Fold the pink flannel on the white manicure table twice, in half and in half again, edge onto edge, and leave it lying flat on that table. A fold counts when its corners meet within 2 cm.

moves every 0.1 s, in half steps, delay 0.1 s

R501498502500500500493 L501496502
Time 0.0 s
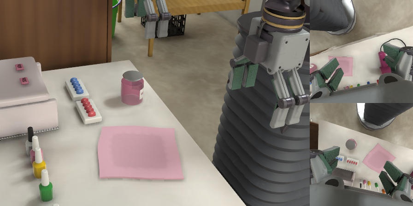C533 R502595478501600501540500408112e503550578 L553596404500600500540500408112e642553358

R502504489500490500500 L510496486
R503516469500476500483 L521498459
R504528449500460500500 L527498443
R504538435498448501485 L529498440
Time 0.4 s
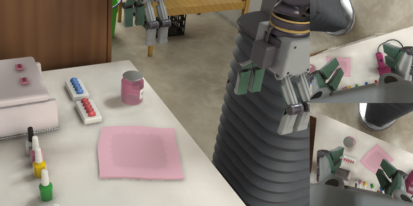C533 R502598474501600501552500414094e503551575 L556596398500600500540500408112e647554359

R503546433498442501500 L522498457
R503552436498440501485e499520431 L511496483
R502554441498440501500e502516438
R502556446498438501495
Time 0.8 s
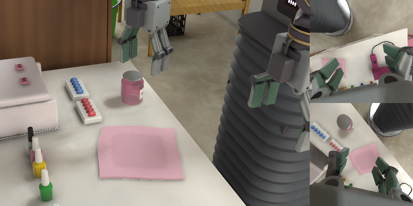C533 R502610458501600501584500445072e502555561 L560596390500600500540500408112e654556359

R503558450498440501500
R502564453497440502500
R502560463497446502500
R502550474498456501500
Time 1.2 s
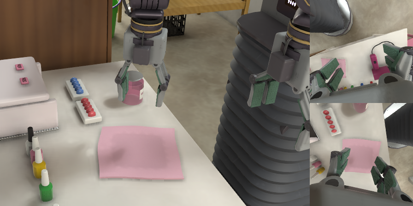C533 R503625446501600501600499493070e503563547 L560596390500600500540500408112e654556359

R502530484498472501500
hold
R501498502498498501500
hold
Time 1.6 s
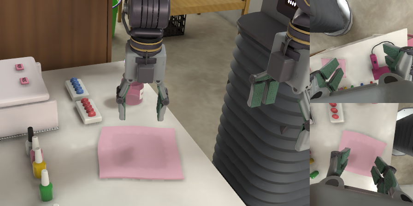C533 R503630444500600500600500506070e504565545 L559596390500600500540500408112e654556359

hold
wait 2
R501494504 L501494504
hold
hold
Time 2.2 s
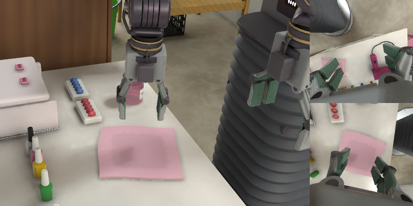C533 R503629444500600500600500505070e504565545 L559596391500600500540500408112e654556359

hold
R501514494500500500492
R500532486500500500484
R501544480e509516470
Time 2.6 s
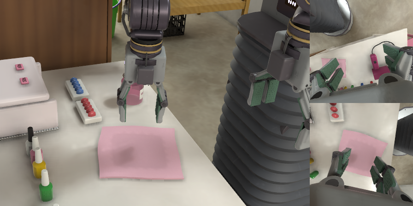C533 R503633442500600500600500505054e504567543 L559596391500600500540500408112e654556359

R501548483
R502554484
R501558490
R501546494
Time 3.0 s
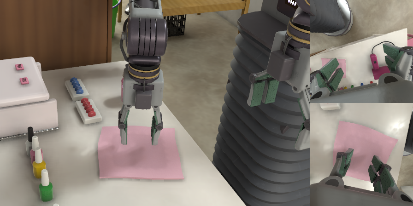C533 R503644439500600500600500505054e506570539 L559596391500600500540500408112e654556359

R501530502
R501518504
R499508503498500501491
hold
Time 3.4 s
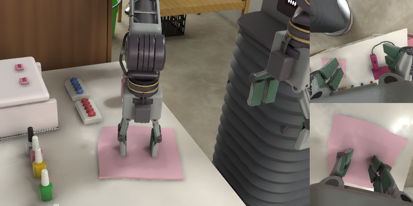C533 R503650438500600500600500505054e507575538 L560595391500600500540500408112e654556359

R499504503500500500490
R498504504500500500490
R498504504500500500490
R498506504501500502490
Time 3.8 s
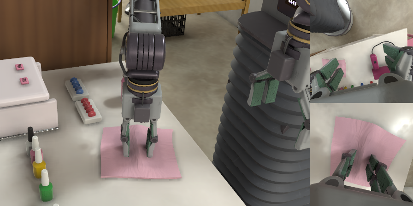C533 R502650438500600499600500506036e507575538 L559596391500600500540500408112e654556359

R498506504501500502490
R498506504500500500490
R498506504500500500490
R496508505500500500490
